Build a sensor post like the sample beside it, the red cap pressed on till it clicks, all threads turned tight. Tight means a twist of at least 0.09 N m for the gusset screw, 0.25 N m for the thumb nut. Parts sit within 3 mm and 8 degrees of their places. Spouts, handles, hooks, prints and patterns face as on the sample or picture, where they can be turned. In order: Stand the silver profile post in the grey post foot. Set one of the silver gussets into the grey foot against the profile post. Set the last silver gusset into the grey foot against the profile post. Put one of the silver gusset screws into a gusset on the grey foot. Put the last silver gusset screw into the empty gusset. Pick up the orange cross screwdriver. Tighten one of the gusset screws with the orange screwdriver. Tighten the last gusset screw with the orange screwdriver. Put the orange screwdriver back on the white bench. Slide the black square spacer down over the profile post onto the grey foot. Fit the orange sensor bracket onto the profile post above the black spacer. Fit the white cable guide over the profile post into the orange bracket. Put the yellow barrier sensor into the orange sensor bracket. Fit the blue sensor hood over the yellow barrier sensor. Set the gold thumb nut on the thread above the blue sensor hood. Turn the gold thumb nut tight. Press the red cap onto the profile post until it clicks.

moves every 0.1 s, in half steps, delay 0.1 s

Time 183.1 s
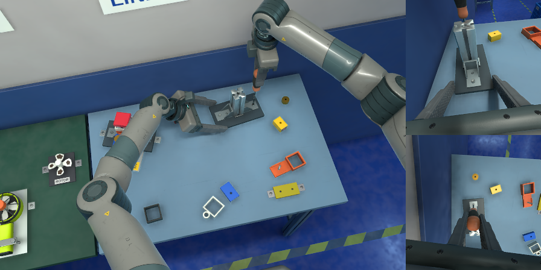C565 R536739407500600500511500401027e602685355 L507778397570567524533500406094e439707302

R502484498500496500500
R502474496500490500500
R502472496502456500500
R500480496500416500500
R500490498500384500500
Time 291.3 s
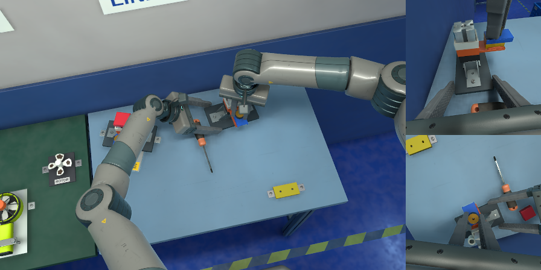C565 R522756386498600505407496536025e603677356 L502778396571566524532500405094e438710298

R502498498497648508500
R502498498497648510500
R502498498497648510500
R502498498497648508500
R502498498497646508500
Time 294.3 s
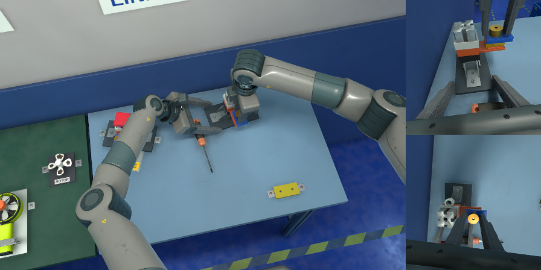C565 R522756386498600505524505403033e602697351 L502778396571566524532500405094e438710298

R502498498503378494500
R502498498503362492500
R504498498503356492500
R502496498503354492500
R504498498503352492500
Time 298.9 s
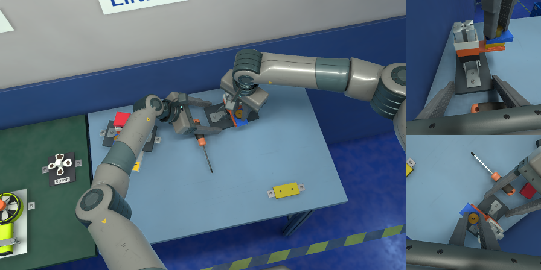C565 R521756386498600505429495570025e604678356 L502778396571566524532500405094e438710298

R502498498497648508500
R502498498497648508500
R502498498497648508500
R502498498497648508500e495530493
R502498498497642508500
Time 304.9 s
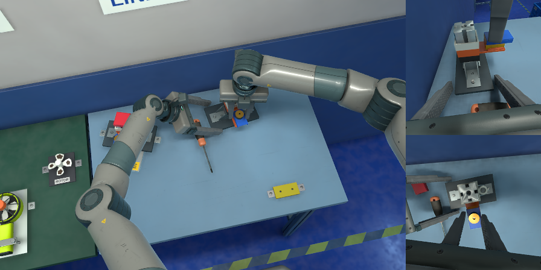C565 R521756386498600505600502498054e603689354 L502777396571566524532500405104e438711298

R500458498502500500500 L430432480498486504500
R486434502506498501500 L403428471497480506500
R465420508512494503500 L389428468495478506500
R432440519522486504500 L383430467495476506500
R400472527532480505500 L383430467495476506500
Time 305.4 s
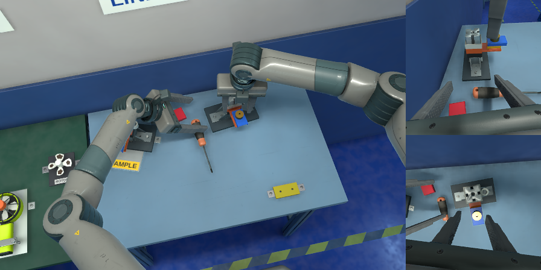C565 R518746387497600509600503500061e602684355 L486764392566569530542500409104e424703290

R380504533538476506500 L383432467497476506500
R367518538541474508500 L381432467497476506500
R365524538543474509500 L383432467497478506500
R365526538545474509500 L383432465495478506500
R372534534545474511500 L383430465495476506500
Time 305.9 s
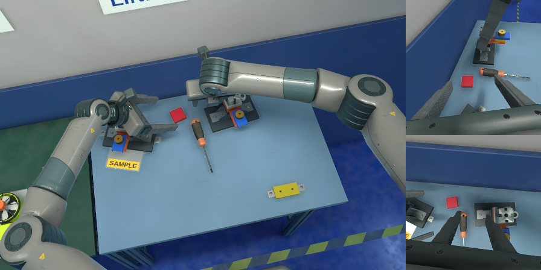C565 R493747394490594532598505517061e585682352 L462751386557572539557500418104e410692277

R382542534545472511500 L381430465495476506500
R403558526543474511500 L383432465495476506500e462448444
R425570520539476508500 L385434468495478506500
R454582513533480508500 L401442471497480506500
R477586508529482507500 L422452478498484504500
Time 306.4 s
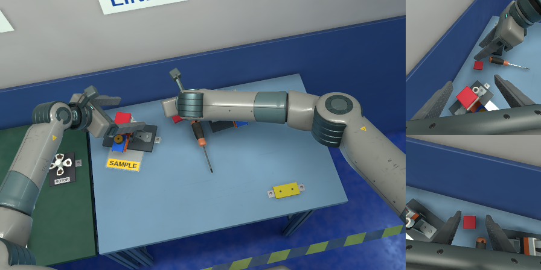C565 R472758400477581554594503535061e571688345 L438738379547575546570500428104e401682264

R492576503523486507500 L453470485
R498558500518488504500 L479482492
R500536500
R502520498
hold
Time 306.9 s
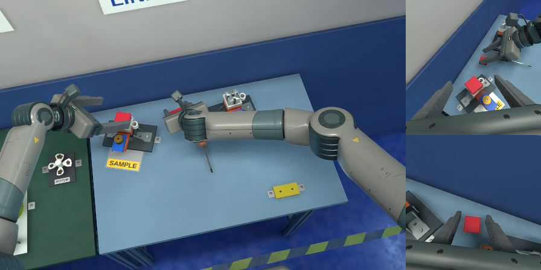C565 R470771401470572562590500543061e571699341 L430733377544576547573500432104e398678259

L502498498
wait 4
R504496498 L504496498
hold
hold
hold
R504512500
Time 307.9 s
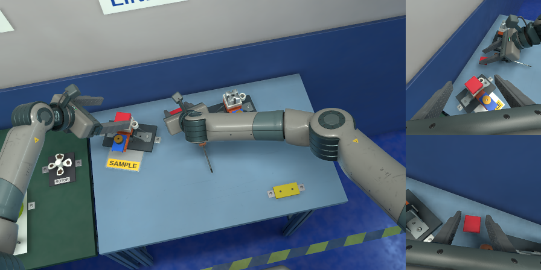C565 R470772401470572562590500543061e571699341 L430733377544576547573500432104e398678259

R504526500502498500500
R504536500
R502536498
hold
R502512496
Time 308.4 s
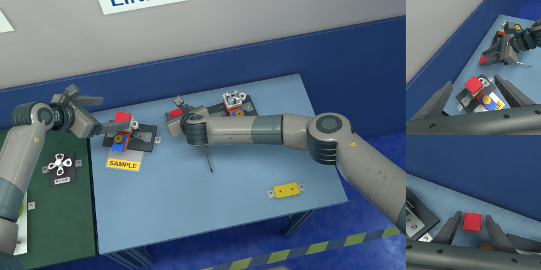C565 R470777401470572563590500544061e570702339 L430733377544576547573500432104e398678259

hold
hold
hold
hold
R502496498500500500474
hold
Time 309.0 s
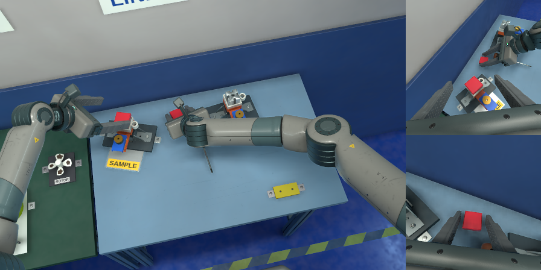C565 R470778401470572563590500544061e570703339 L430733377544576547573500432104e398678259

hold
hold
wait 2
R502484498
R502468498
R502444498
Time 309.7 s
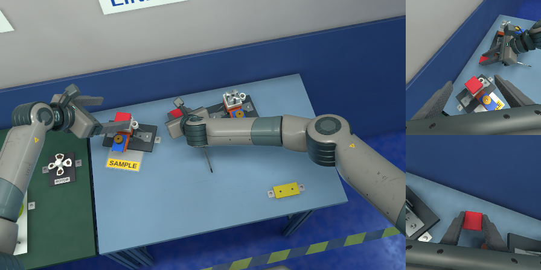C565 R470777401470572563590500544043e570703339 L430733377544576547573500432104e398678259

R504426498
R506414499
R514408500
R528404501500502500500e529444533
R546406501498504502500
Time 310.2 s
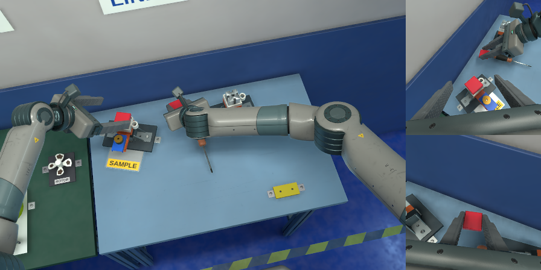C565 R471763401469572563590500544043e573696343 L430733377544576547573500432104e398678259

R572412502500506500500
R594420502500508500500 L504498498
R614430502500510500500
R628438504500512500500
R636444505500512500500e613468530
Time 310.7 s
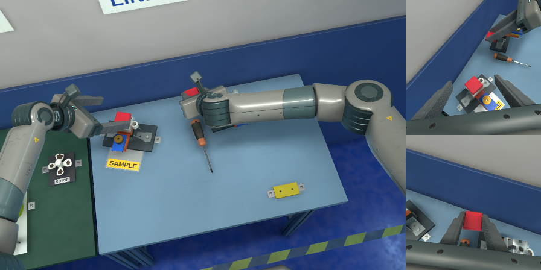C565 R487747402472571564592500540043e588687352 L430733377544576547573500432104e398678259

R638450503500512500500e614468524
R633464502500512500500
R620480503498510500500
R584508501498508498500
R548530501
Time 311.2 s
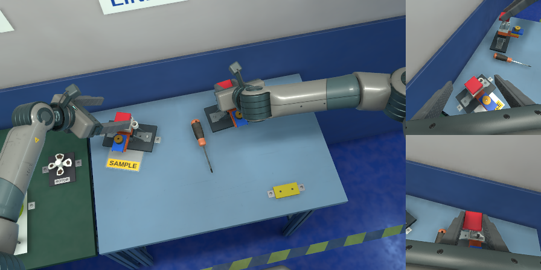C565 R512739403477571566594500533043e611681356 L430733377544576547573500432104e398678259

R520534498
hold
R504510498
hold
hold
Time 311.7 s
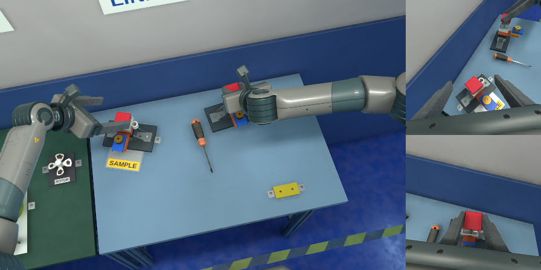C565 R516744403479572566595500531043e615684356 L430734377544576547573500432104e398678259

hold
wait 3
R502500498
R502504498
R502508496
R502512496502500502500
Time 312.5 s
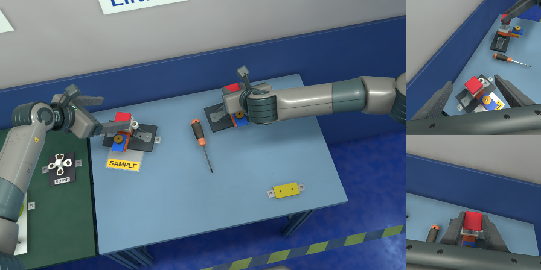C565 R516744403479572566595500531043e615685356 L430733377544576547573500432104e398678259

R502512496
R502514498
R502512498
R502512498
R502514498
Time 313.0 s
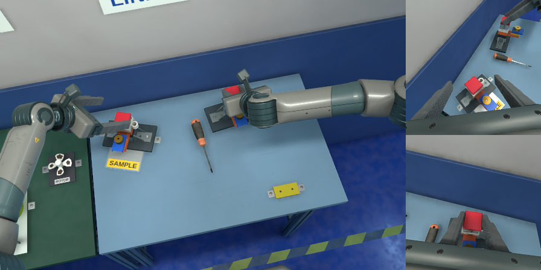C565 R516747403478571567595500531043e615687355 L430733377544576547573500432104e398678259

R502514498
R502512498
hold
hold
R502498498
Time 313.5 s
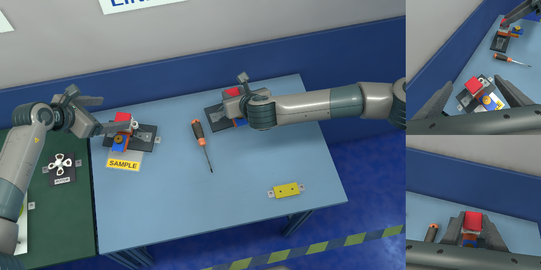C565 R516749403478571567595500531043e615688355 L430733377544576547573500432104e398678259

hold
hold
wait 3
R504504500
R504508500
R504512500
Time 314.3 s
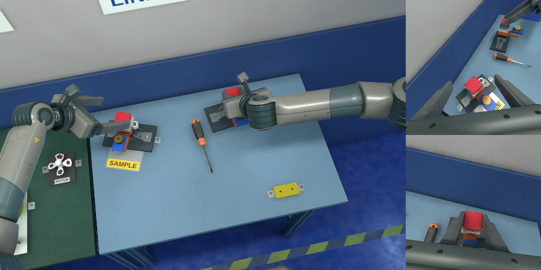C565 R516749403478571567595500531043e615688355 L430733377544576547573500432104e398678259

R502516500
R502520502
R502522502
hold
R502524502
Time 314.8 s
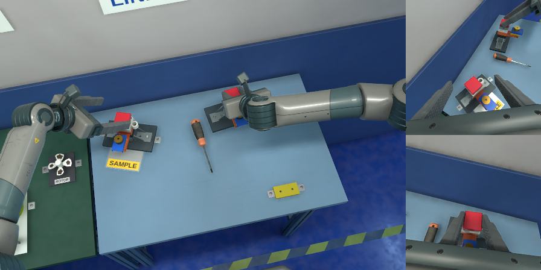C565 R516750402478571567595500531043e615689355 L430733377544576548573500432104e398678260

hold
hold
R504512502
R504504500
R504500500
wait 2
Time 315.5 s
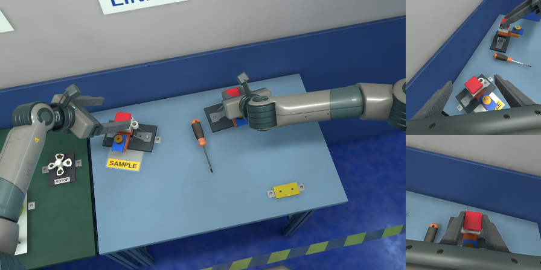C565 R516750402478571567595500531043e615689355 L430734377544576547573500432104e399679260

hold
R502496498500500500500
hold
hold
hold
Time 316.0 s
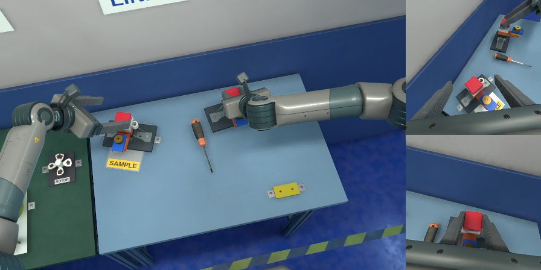C565 R516750403478571567595500531043e615689355 L430733377544576547573500432104e398678259

R502498498500500500510
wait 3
R502498498
hold
hold
R507484493
R509470487
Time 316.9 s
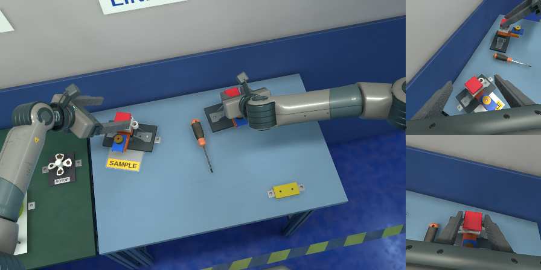C565 R516750402478571567595500531053e615689355 L430733377544576547573500432104e398678259

R515448471
R523432452
R531428433
R539430420e527466507
R542434410e526470505
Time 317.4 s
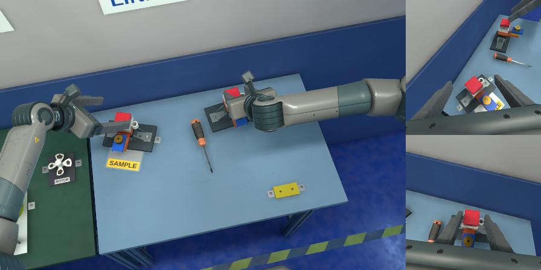C565 R519740396478571567595500532053e618685356 L430733377544576547573500432104e398678259

R544440408e522470504
R537448419
R531460435
R520474460
R512486479
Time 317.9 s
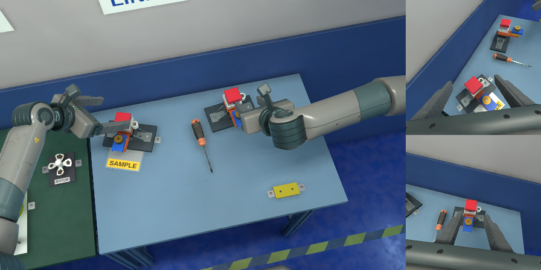C565 R526729380478571567595500532053e623679357 L430733377544576547573500432104e398678259

hold
hold
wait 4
R500498498
hold
hold
